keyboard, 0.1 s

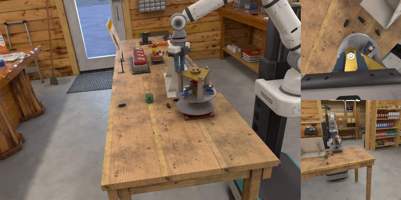R 108 404 1120, 0 100 0, 73 0 69, 26. Base. Camera 638, -4 45 89, 100 9 0

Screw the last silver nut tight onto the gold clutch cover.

> x26
